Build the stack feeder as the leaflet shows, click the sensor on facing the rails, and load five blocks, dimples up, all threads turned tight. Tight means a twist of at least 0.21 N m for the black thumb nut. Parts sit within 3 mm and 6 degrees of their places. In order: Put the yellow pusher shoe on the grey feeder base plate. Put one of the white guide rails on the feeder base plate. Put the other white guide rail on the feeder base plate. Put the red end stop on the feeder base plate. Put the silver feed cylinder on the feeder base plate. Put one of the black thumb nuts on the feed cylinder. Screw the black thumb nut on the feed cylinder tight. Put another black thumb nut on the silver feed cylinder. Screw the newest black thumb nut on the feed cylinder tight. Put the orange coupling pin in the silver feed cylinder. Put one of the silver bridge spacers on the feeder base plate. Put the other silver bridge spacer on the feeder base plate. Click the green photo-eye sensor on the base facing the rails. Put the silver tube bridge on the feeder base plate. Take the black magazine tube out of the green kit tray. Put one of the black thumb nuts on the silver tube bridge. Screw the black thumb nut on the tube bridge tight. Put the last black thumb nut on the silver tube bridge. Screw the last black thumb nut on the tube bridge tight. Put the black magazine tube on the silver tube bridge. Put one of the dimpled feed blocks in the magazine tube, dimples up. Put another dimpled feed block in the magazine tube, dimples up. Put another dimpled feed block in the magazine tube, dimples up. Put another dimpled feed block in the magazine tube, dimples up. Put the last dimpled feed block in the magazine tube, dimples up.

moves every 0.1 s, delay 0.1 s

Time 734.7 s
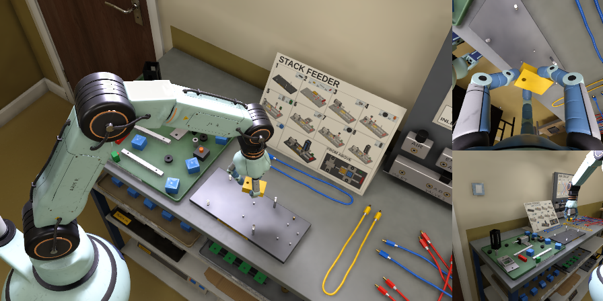C553 R514765417499600500594501466036t500477644i524513645m476513646e443658394

R499548501500518499500t500504499m518496493
R499536501500510499500
R499518501
R499506501
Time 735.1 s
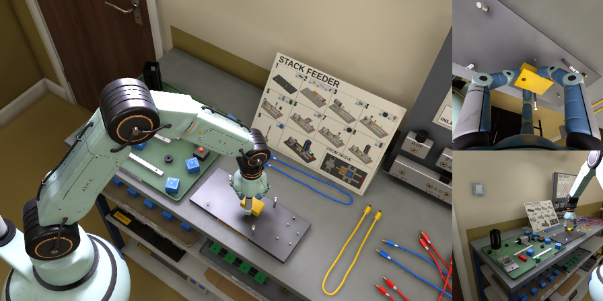C553 R515786417500600500580500440036t500477645i524513646m476513646e452666398

Ri481497493
R500500500500500500500m519496493
hold
Ri482497493
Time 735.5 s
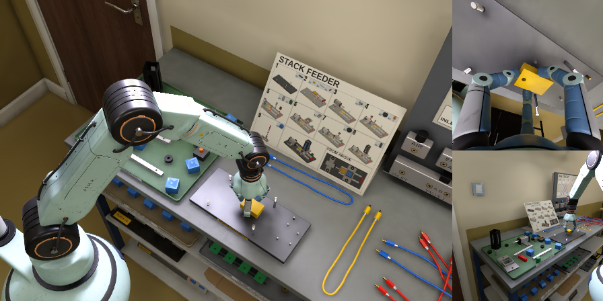C553 R514788417500600500580500440036t500477645i524513646m476513646e453666398

Rt500503499
Rm519497493
hold
hold
R499501501499500499500
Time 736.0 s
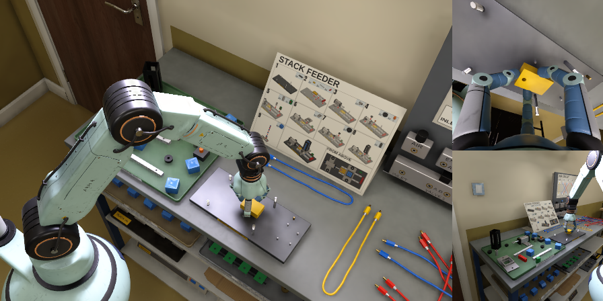C553 R514788417500600500580500440036t500477645i524513646m476513646e453666398

R497503501
R496503502498500499500t500502499
R496503503497501498500
R497504502498501498500m519497492
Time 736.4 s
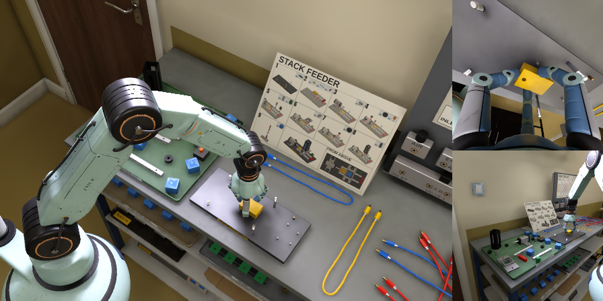C553 R513789418502600497579497439036t500476645i524513646m476513646e452666400

R498504501499500499500i482498493
R499505500
R500506500
R500506501i481497493
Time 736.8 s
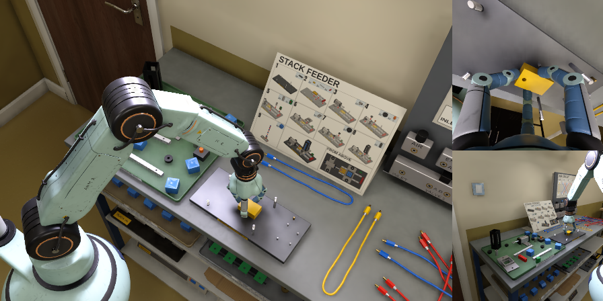C553 R513791418503600496579495439037t500477645i524514646m476514646e452667400

R500505501
R500504500
Rt500501500i482497494
R500500500
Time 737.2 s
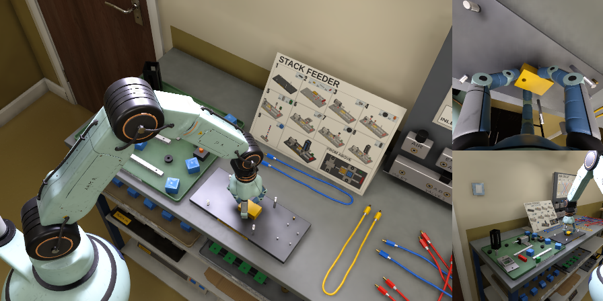C553 R513792418503600496579495439036t500477645i524514645m476514646e453668401

hold
R500500500
hold
hold
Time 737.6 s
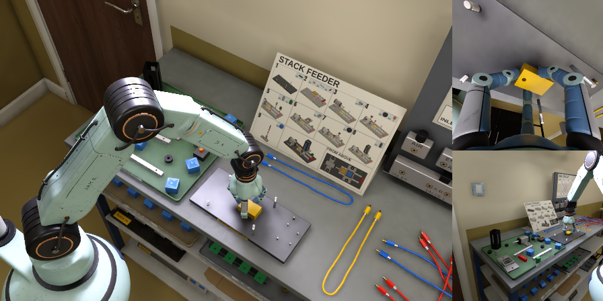C553 R513792418503600496579495439037t500476645i524514645m476514646e453668401

hold
Ri490498497m511497497
R499501499t500501500i499500500m501500500
Rt500498500i502501500m498501500
Rt500496500i503502500m497502500
R500501500t500491500i505504500m495504500
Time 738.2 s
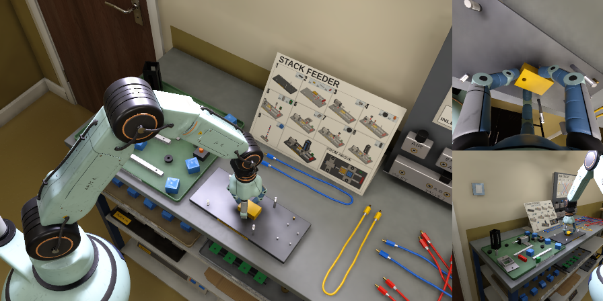C553 R512792418503600496579495439039t500475645i526514645m475514646e453667401

Rt500492501i506505501m493505501
Rt500494501i507505501m493505501
Rt500497501i502501501m494505501
Rm499501500
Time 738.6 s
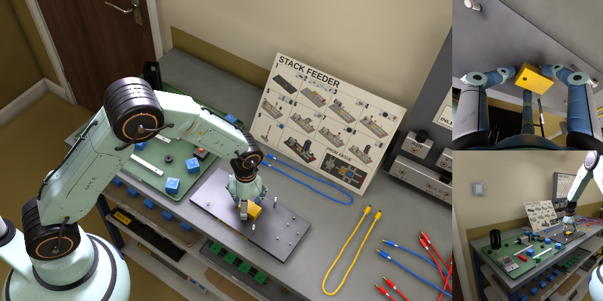C553 R512792418503600496579495439055t500467646i532519646m469518647e453668401

Rt500499500i498499500m501499500
Rt500499500m502498500
Ri499499500
hold
R497491502500498500500t500510500i492495500m509495500
R489472506500495500500t500503499i497498499m504498499
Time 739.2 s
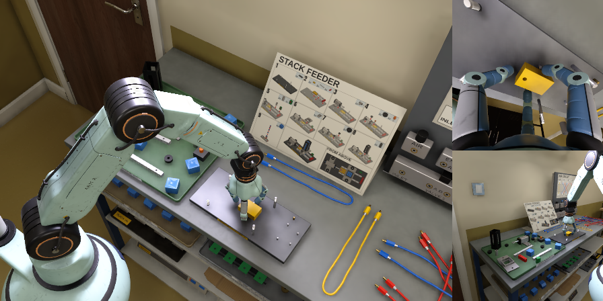C553 R512792418503600496579495439054t500465646i531518646m469518647e453668401

R477467512500489501500t500502500i498499500m502499500
R463482520500480501500t500504500i496498500m504498500
R454496526500473501500t500503501i497498501m503498501
R451500528500471502500t500504500i497498500m504498500
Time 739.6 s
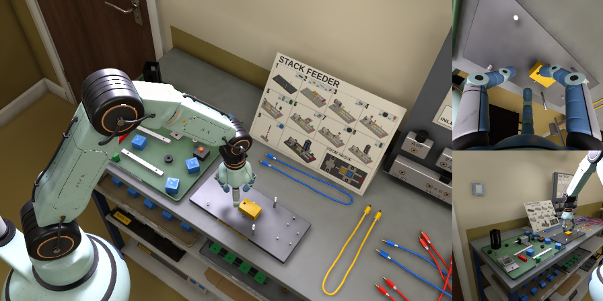C553 R503782423503600497589496455044t500470646i526515646m474515646e442660400

R451500527500472502500i498499499
R451500527500472502500t500507498i491495497m509495497
R450500528500472502500t500501500i498499500m503498499
R451501527500472502500t500505498i493496498m508495497
